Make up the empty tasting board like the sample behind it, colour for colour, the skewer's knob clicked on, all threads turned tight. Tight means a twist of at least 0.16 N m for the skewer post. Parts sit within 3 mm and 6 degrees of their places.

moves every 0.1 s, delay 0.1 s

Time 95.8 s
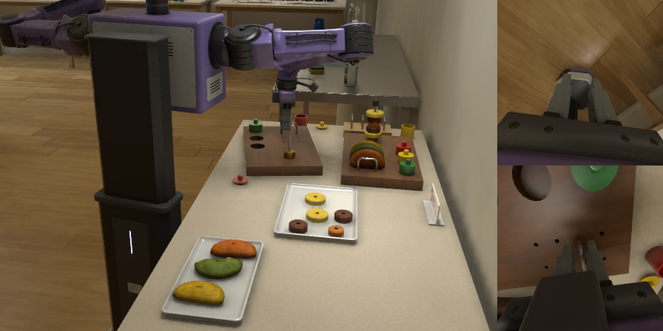C523 R535650689499600499497501600022e574567621 L366612765500600500594500535028e320573697

R500482500
R501473500500501501500
R517469503500510500500
R537470507500521500500
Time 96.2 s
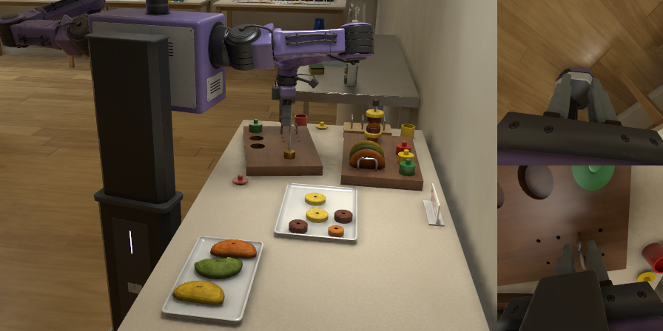C523 R535646690499600500497500600022e574566619 L366612765500600500594500535028e320573697

R557476512500533500500
R569481514500539500504
R575486515500543500500
R577490515500544499500
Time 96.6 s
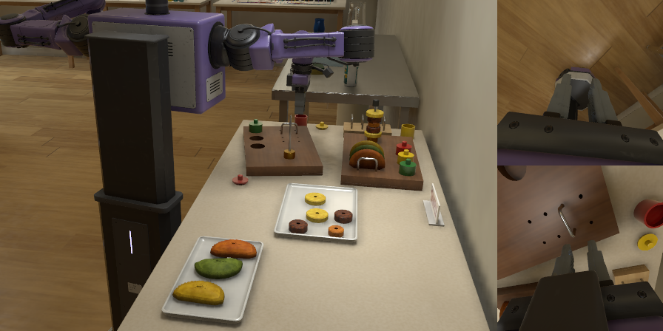C523 R549637693499600500526500596026e573567613 L366612765500600500594500535028e320573697

R577493515500545499500
R577496516500545499500
R577499516500545499500
R578502516499545499500e501491527
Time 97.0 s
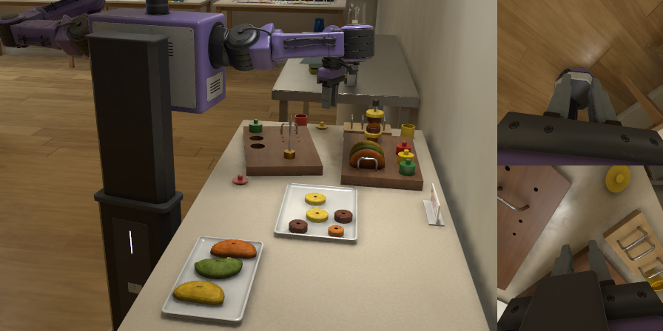C523 R574634697499600500569500572026e574566614 L366612765500600500594500535028e320573697

R578505516499544499500
R577508516500544499500
R575511515500543499500
R572513515500542498500
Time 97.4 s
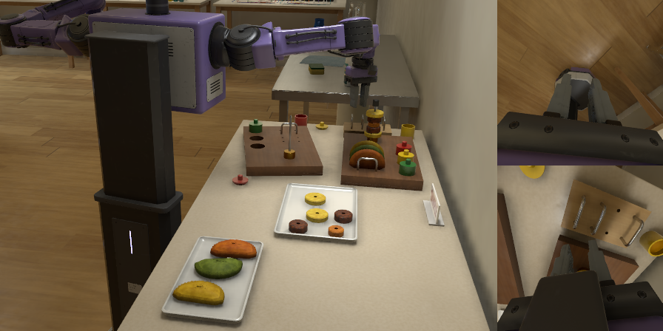C523 R599635702499600500595502530026e574563625 L366612765500600500594500535028e320573697

R560512513500535498500
R545510510500526498500
R527507507501515498500
hold
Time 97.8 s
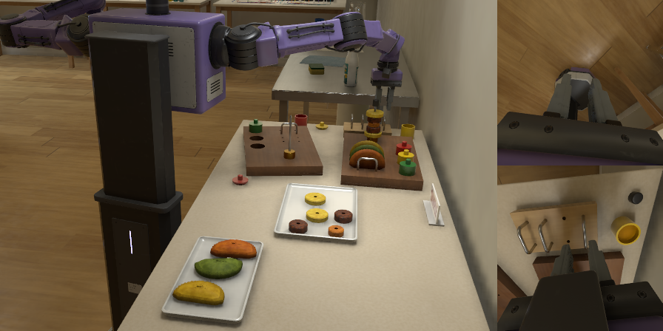C523 R620639706499600500599501489026e572563641 L366612765500600500594500535028e320573697

R504502502500503499500
hold
R500500500
hold
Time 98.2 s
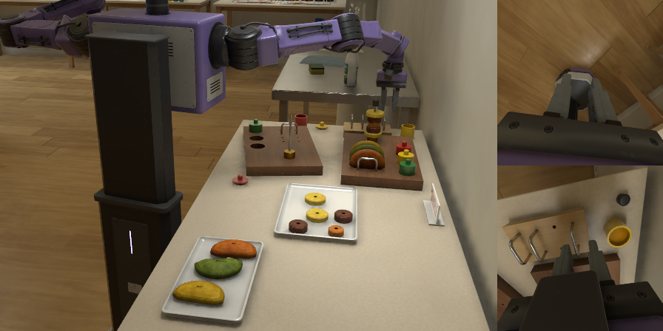C523 R623640707500600500598500482026e571565644 L366612765500600500594500535028e320573697

hold
hold
R500500500
R499502501
R498505503500499500500
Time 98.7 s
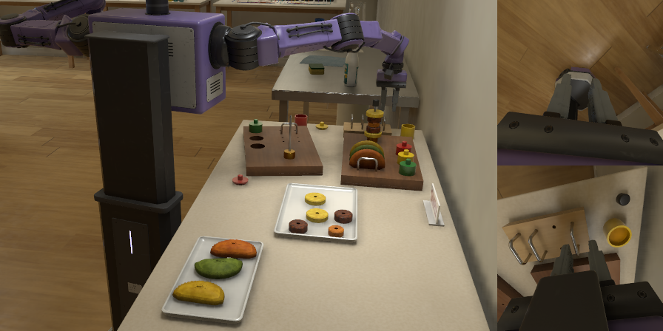C523 R623640707500600500598500482026e571565644 L366612765500600500594500535028e320573697

R496510506
R494515507500498500500
R495520507
R496523505
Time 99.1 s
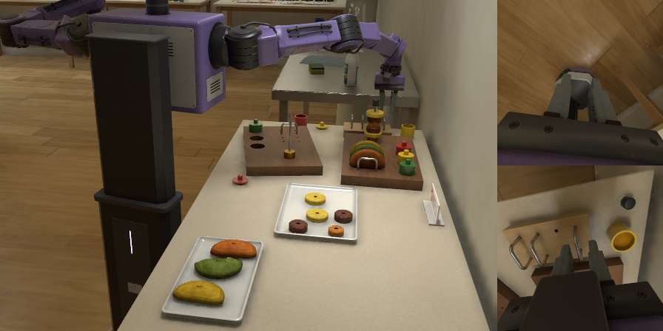C523 R622643709500600500599500484026e570566646 L366612765500600500594500535028e320573697

R498521502
R499516501
R500509500
hold
